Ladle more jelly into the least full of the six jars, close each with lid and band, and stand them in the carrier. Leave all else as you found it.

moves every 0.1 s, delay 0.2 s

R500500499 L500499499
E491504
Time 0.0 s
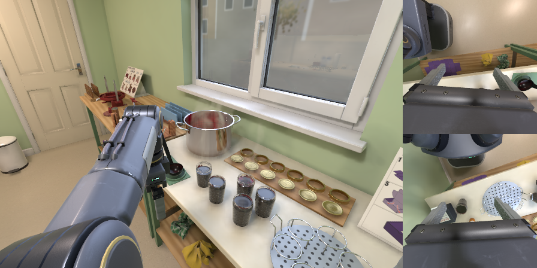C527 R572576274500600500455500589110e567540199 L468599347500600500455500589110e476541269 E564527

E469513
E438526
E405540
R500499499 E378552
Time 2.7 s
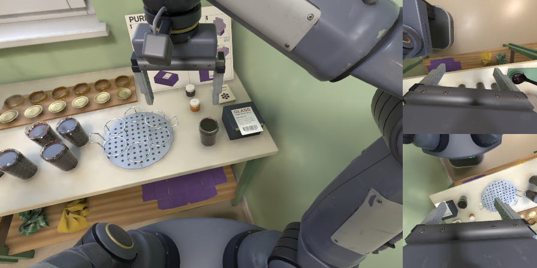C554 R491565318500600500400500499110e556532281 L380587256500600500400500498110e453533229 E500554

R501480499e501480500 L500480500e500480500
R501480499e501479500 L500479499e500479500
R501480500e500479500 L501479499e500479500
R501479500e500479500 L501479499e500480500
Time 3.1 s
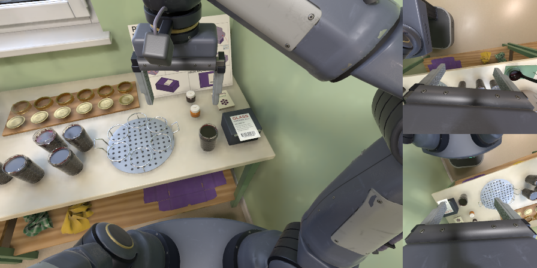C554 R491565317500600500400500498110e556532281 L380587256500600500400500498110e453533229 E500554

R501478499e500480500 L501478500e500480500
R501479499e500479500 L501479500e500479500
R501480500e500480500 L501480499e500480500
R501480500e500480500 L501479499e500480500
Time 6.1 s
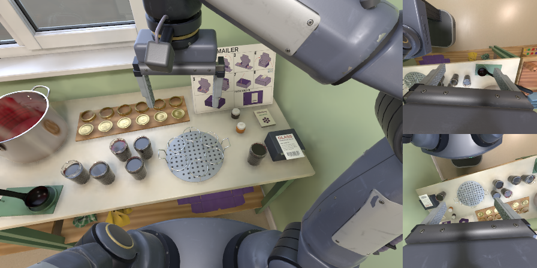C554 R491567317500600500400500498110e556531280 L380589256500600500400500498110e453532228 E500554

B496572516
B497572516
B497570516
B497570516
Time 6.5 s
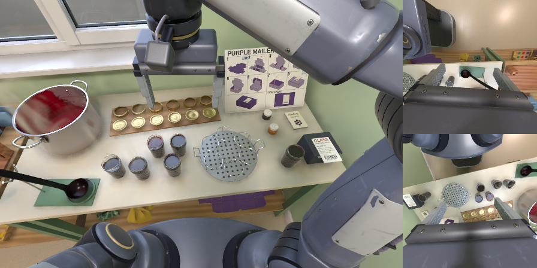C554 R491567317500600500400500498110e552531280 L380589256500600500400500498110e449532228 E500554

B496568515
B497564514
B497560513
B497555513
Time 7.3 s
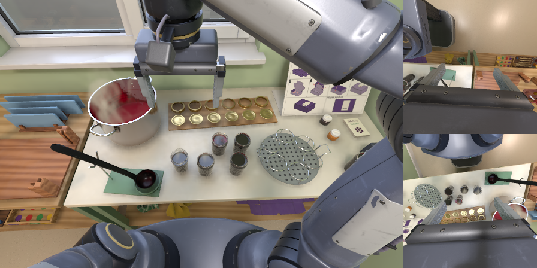C554 R492567317500600500400500499110e557531280 L380589256500600500400500498110e454532228 E500554

B499524506
B499516504
B500509502
hold
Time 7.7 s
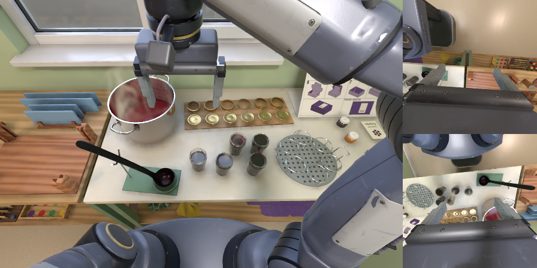C554 R492567317500600500400500499110e557531280 L380590256500600500400500498110e454532228 E500554

hold
hold
hold
hold
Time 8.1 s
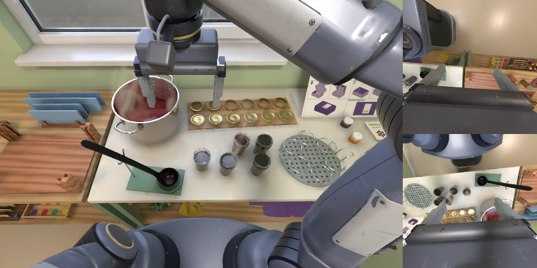C554 R492567317500600500400500499110e557531280 L380589256500600500400500498110e454532228 E500554

R514513497499512500500 L505507519501501494460
R528528494498524501500 L509514539502502488460
R536537492495532502500 L511518553503502484460
R537540491492535503500 L510518558503502482500
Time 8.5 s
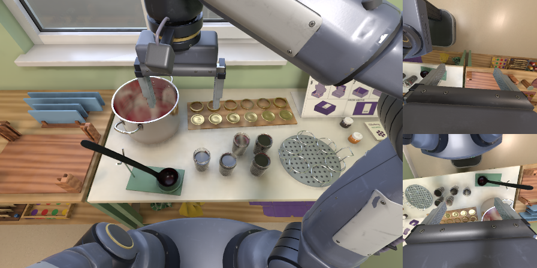C554 R493569317500600499400500505110e558531279 L381591259503600501400503499110e452532230 E500554

R536541491489535505500 L510518560503502481500
R535540490487534508500 L510519561503501480500
R532536491487532511500 L510518560503501481500
R527531492488529513500 L510518559502501482500
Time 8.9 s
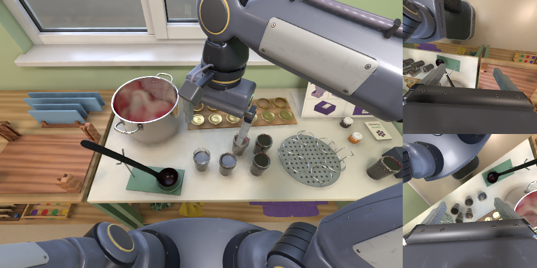C554 R507584314495600492411500547110e572531269 L384598280526597503403526502110e434531242 E500554

R525529493489527515500 L512520559502500481460
R523527494490525517500 L514521558502500481470
R521525495491523518500 L519523554502500481500
R520522496493522519500 L523524547502500482500
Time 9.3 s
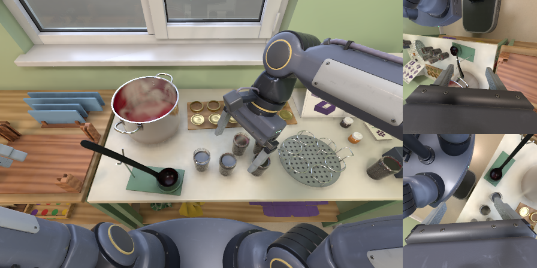C554 R519599311472594480442500582110e580533257 L387606306552585505414552505073e417535261 E500554

R519521496494521520500 L525524532501500486500
R518519496496520520500 L525520516501499491500
R518518497498519520500 L516511505501499495500
R518517498499518521500 L506503500
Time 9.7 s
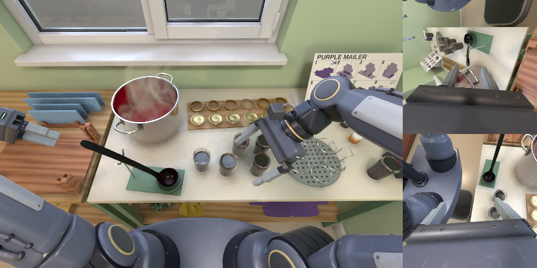C554 R528610309440579484474500597110e583534248 L396616328573568506432573506050e406545278 E500554

R517516499500517521500
R517515500501517521500
R517513500503516521500
R517512500505515521500
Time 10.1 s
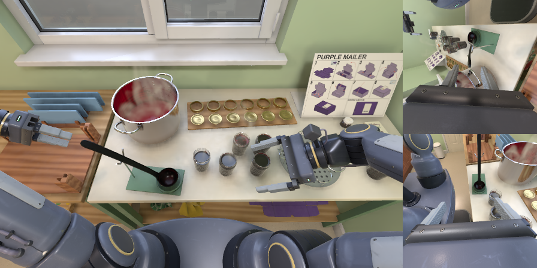C554 R536619309415552505506500600110e581533251 L401621331577563507437577506050e405546279 E500554

R516510500506513518500
R515509500505512515500
R509505499503507509500
hold
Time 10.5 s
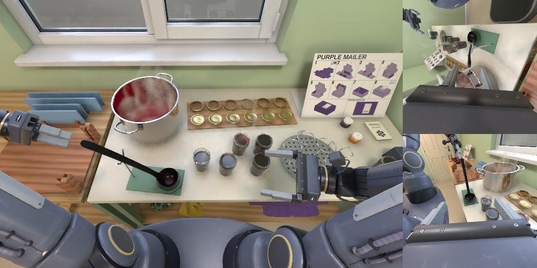C554 R543624309407523528529500596110e583536274 L401621331577563507437577506050e405545279 E500554

hold
R499499499 L500499499
hold
hold
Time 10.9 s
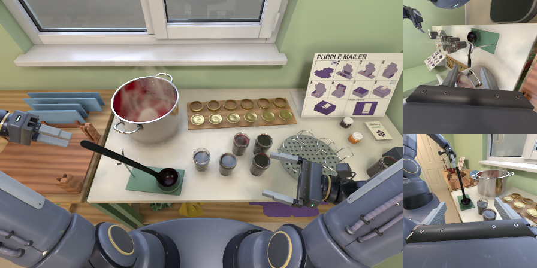C554 R546625309407515534535500594110e586540283 L401621331577563507437577506050e405545279 E500554

L501499499
R501499498
hold
hold
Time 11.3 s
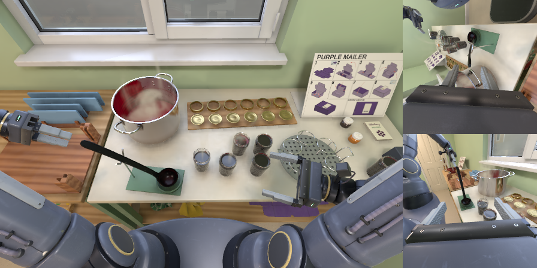C554 R545625310407515534534500594110e586540283 L401621331577563507437577506050e405545279 E500554

hold
L515510500
L529522501
L534526501
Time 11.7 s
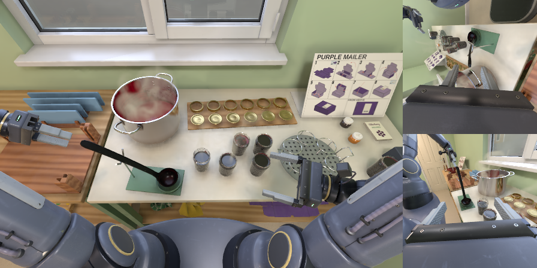C554 R546625309407515534534500594110e586540282 L401621331577563508436577506050e405545279 E500554

L532525501
L529522500
L523518500
L514510500
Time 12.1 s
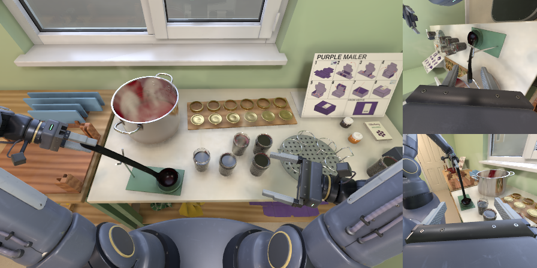C554 R546625309407515534534500594110e586540282 L414631332577563507437577506050e406545280 E500554

hold
L500499499
hold
hold
hold
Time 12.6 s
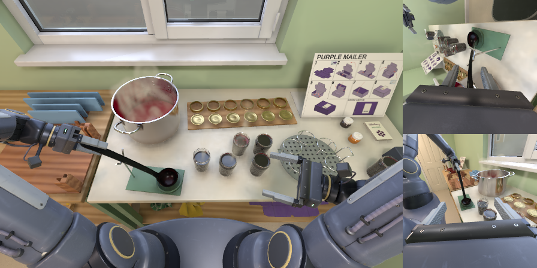C554 R546625309407515534534500594110e586540282 L420636332577563507437577506050e407545281 E500554

L500500499500500500460
L500500499500500500460
L500499499500500500460
hold
L500499499500500500460
L500500499500500500468
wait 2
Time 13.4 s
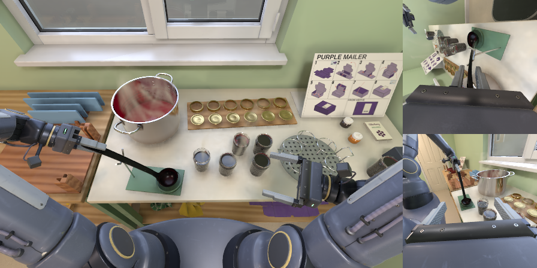C554 R546625309407515534534500594110e586540282 L420636332577563507437577506017e407545281 E500554

hold
L501499499
L501489499
L500471499
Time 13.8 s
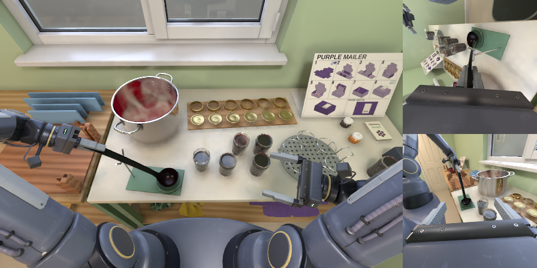C554 R546625309407515534534500594110e586540282 L420636332577563507437577506009e406545281 E500554

L499454500500498501500
L498445504500494502500
L497444509501490503500
L496445514501488504500
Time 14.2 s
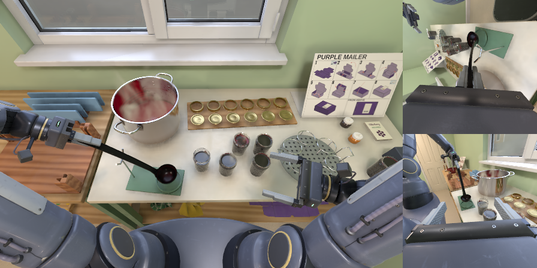C554 R546625309407515534534500594110e586540282 L420625333577564508436576505008e410541275 E500554

L496447518500487505500
L496450522500487505500
L496453525500487505500
L497456527499487504500
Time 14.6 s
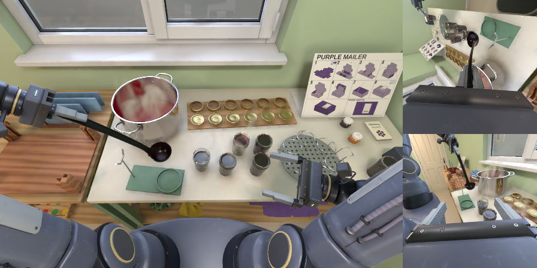C554 R546625309407515534534500594110e586540282 L418605338571568519431573496008e417535264 E500554

L497459530499486504500
L498461534499486505500
L498467536499487504500
L498472539499487504500
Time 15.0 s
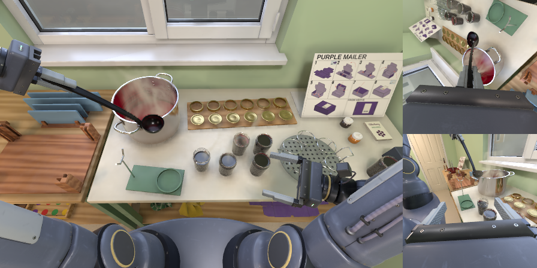C554 R546625309407515534534500594110e586540282 L416583351559574532428566479008e419534263 E500554

L498481542499487504500
L499492544498486505500
L500505541498487504500
L501517533498489504500
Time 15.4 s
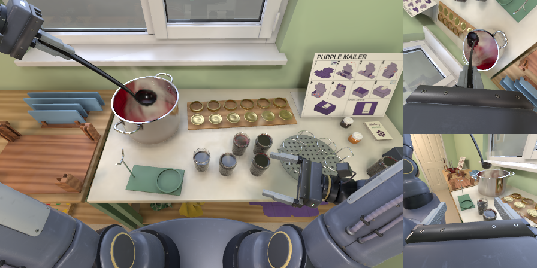C554 R546625309407515534534500594110e586540282 L415572366548578540429561466008e418536273 E500554

L501518522499491503500
L501509509
hold
L499499498
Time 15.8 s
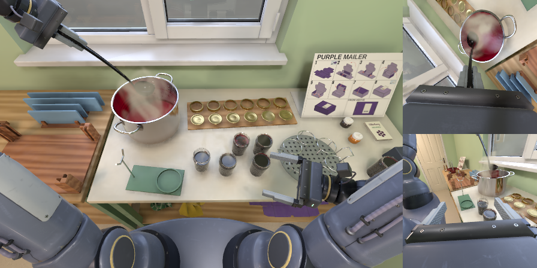C554 R546625309407515534534500594110e586540282 L415576383534583544433555450008e419539283 E500554

hold
L505505503498500502500
L515516510494500508500
L524527517491500512500
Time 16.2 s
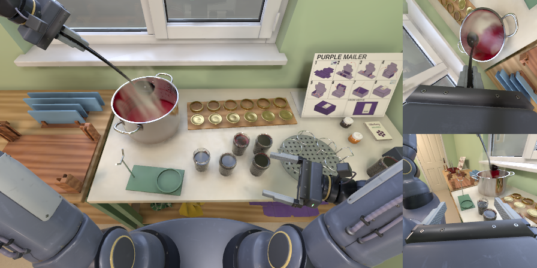C554 R546625309407515534534500594110e586540282 L415577384534583545433555449008e419539283 E500554

L529533520489500514500
L530536521489500514500
L529537520490500514500
L528537519491500513500
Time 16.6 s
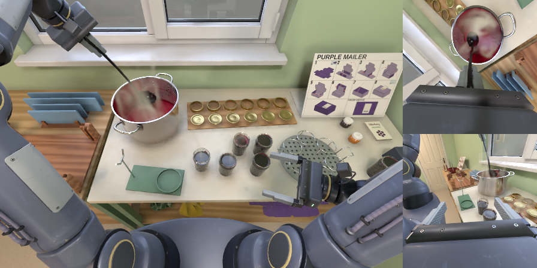C554 R546625309407515534534500594110e586540282 L422585389522591536427540444008e425542294 E500554

L524533517492500512500
L518530512494500509500
L509524505497500504500
L503522501
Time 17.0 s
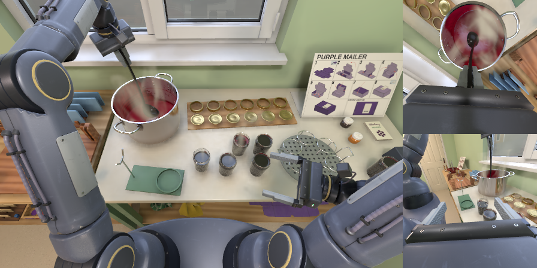C554 R546625309407515534534500594110e586540282 L435603399501598519421513440008e436549309 E500554

L500521499
L500516498
L500507499
L499502499
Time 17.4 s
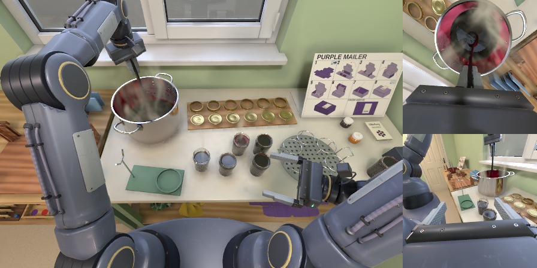C554 R546625309407515534534500594110e586540282 L438612401497599517421508439008e438552313 E500554

hold
L494503495502500498500
L484504488505500493500
L477506483508500490500
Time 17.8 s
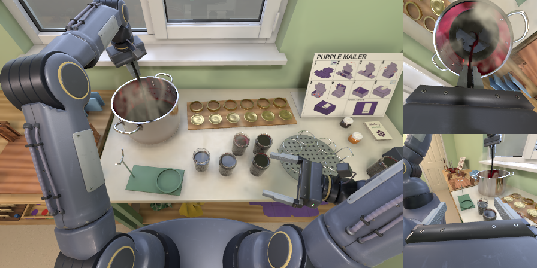C554 R546625309407515534534500594110e586540282 L438615401497599517421508439009e438552313 E500554

L475508481508500489500
L475510481508500488500
L477512482508500488500
L480509483507500490500
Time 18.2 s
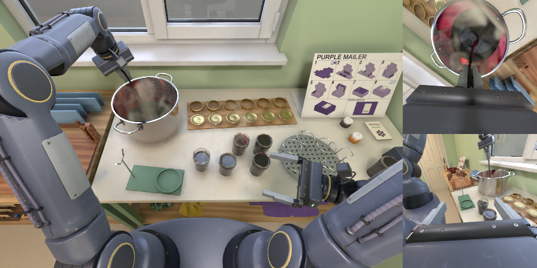C554 R546625309407515534534500594110e586540283 L429616395510596527423524441009e428546303 E500554

L485501487504500494500
L490491491503500496500
L493484494503500496500
L488485490505500494500
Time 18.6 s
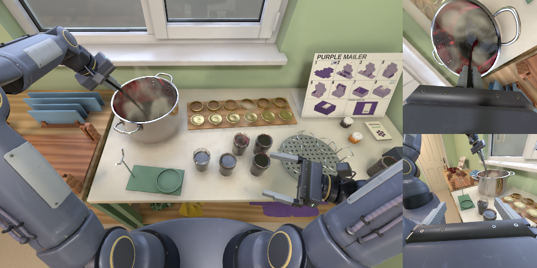C554 R546625309407515534534500594110e586540282 L421619389523590537428541444009e419544293 E500554

L480492483508500489500
L472500478511500485500
L470504477512500483500
L473500480512500485500
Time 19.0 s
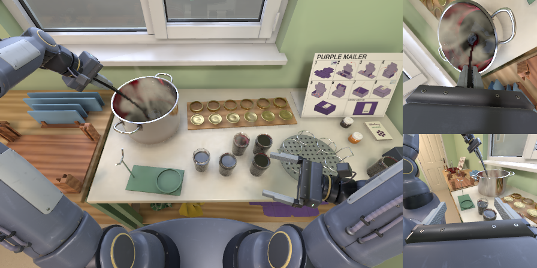C554 R546625309407515534534500594110e586540282 L416615384532584543433553448009e414542286 E500554

L479491485510501488500
L487477492506505492500
L493462502502511497500
L500455505501514499500
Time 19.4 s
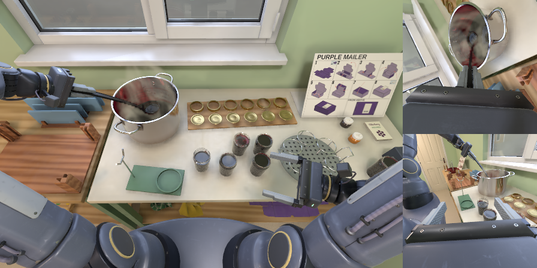C554 R546625309407515534534500594110e586540282 L405614376550566556447574459009e407544278 E500554

L507457502501515500500
L513463496501515500500
L518469492501515499500
L523476489501515499500
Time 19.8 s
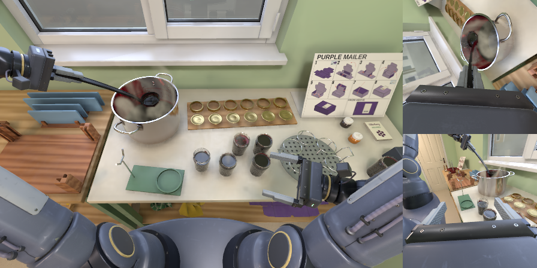C554 R546625309407515534534500594110e586540282 L404598377561564546442576471009e405546282 E500554

L526484487501515499500
L529489486501516499500
L530494486500516499500
L532499486500516499500
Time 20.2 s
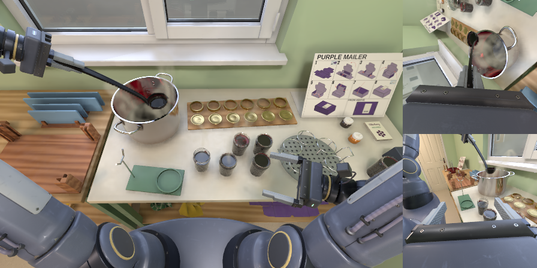C554 R546625309407515534534500594110e586540282 L413587373570564531437576486009e406547284 E500554

L533502485501515499500
L535505485500515500500
L536507485500516500500
L536510487500516499500
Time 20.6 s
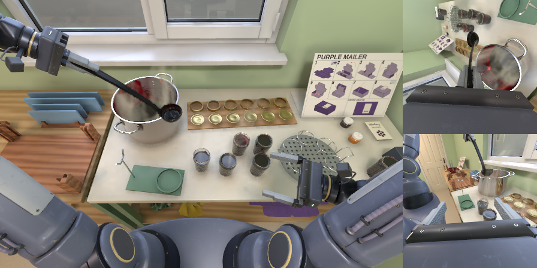C554 R546625309407515534534500594110e586540282 L427587367576563513436577501009e408546285 E500554

L534512487500514499500
L525508490500510499500
L512503495
hold
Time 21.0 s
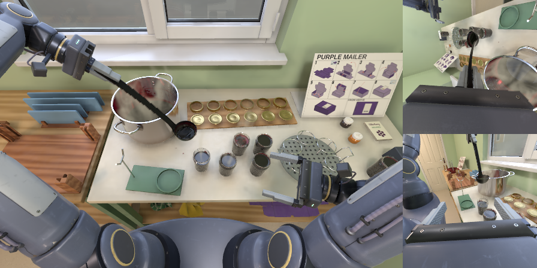C554 R546625309407515534534500594110e586540282 L440591363577564497437576514009e410546288 E500554

L499499499
L499499499500500499500
hold
hold
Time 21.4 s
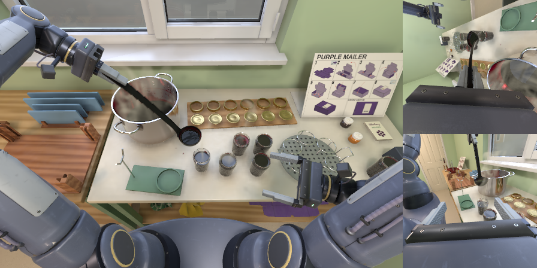C554 R546625309407515534534500594110e586540282 L445592361577564493438576518009e411546288 E500554

hold
hold
hold
hold
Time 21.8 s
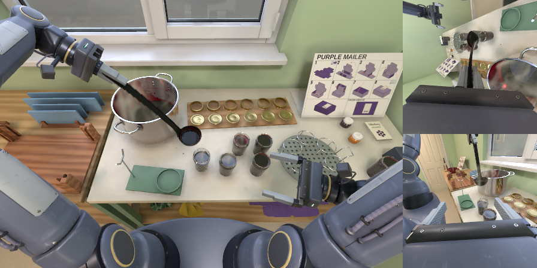C554 R546625309407515534534500594110e586540282 L445592361577563493438577518009e411546288 E500554

hold
hold
hold
L502499498500500500500
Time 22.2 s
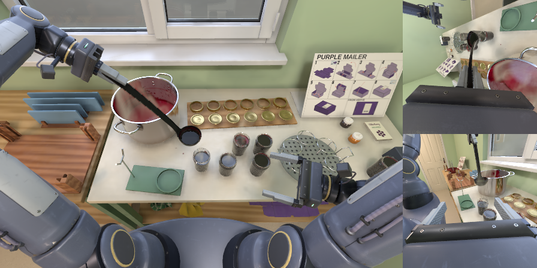C554 R546625309407515534534500594110e586540282 L445592361577564493438577518009e411546288 E500554

L511503495502500505500
L521506492505500512500
L528509489506500516500
L531510488505499517500
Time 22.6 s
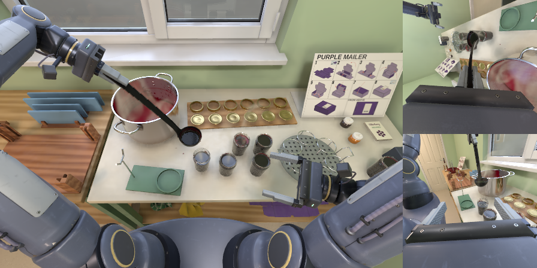C554 R546625309407515534534500594110e586540282 L447593361575566493436574519009e412545287 E500554

L529505490504499515500
L526498491504500512500
L525492491504501511500
L524489491503500511500
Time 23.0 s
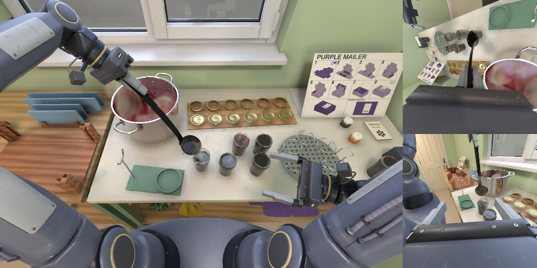C554 R546625309407515534534500594110e586540282 L459597357555583500419554524009e418538280 E500554

L525488491503500511500
L526489491503500510500
L527490490504500511500
L529491490504500512500
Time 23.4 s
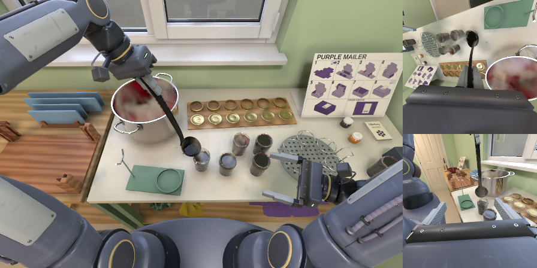C554 R546625309407515534534500594110e586540282 L470594354539592504411537526009e422536277 E500554

L530493489504500512500
L530494490504500511500
L530495489504500511500
L532497488504500512500
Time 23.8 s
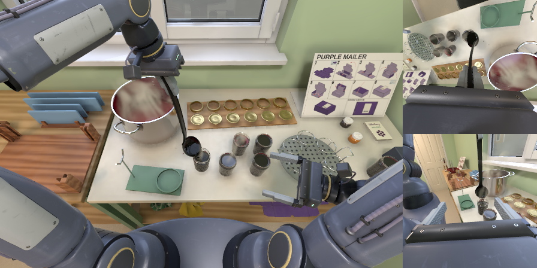C554 R546625309407515534534500594110e586540282 L482590350521597510406518528009e428534278 E500554

L532499488504500513500
L533501489504500513500
L535503488504500514500e536504519
L537505487505500515500e543506519
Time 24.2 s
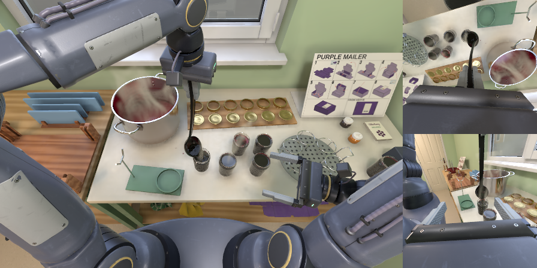C554 R546625309407515534534500594110e586540282 L496589346502599516404498528009e437534284 E500554

L537508487505500515500
L535508487505501514500
L521505491503500509500
L503501497501500501500
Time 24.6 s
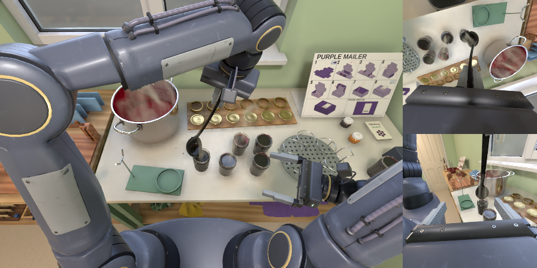C554 R545625309407515534534500594110e585540282 L512591342480595522407474527008e455536291 E500554

L480495505497500492500
L462490510495500485500
L452488514494500481500
L449489514494500480500
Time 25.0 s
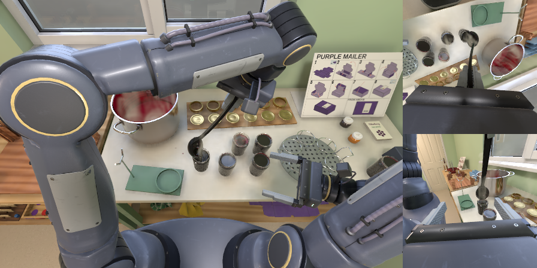C554 R545625309407515534534501594110e585539282 L514592341477594523408471527008e457537292 E500554

L448492514493500479500
L447494515493500479500
L447497516494500479500
L449501515494500480500
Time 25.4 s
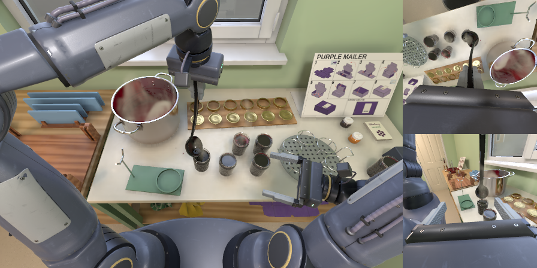C554 R546625309407515534534500594110e586540282 L494588347506599514404502528008e435534283 E500554

L449504515494500479500
L451507514494500479500
L453510513493500479500
L456513510493500480500
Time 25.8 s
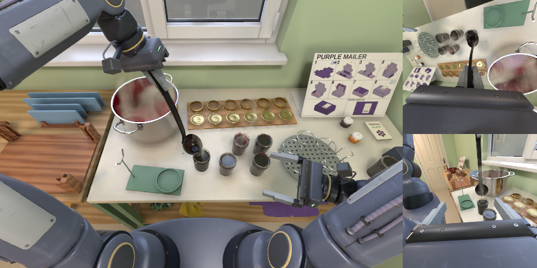C554 R546625309407515534534500594110e586540282 L472588353538592505410535527008e423535277 E500554

L456517495495498485500
L456521478498495491500
L456521467499494493500
L458520467498494494500
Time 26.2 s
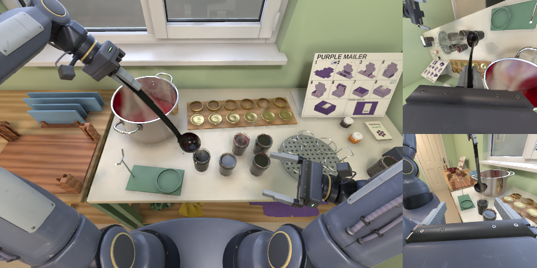C554 R546625309407515534534501594110e586540282 L452594356563578498424561521008e416539279 E500554

L458523469498495494500
L460527470498495493500
L465532472498495493500
L470536476499495494500
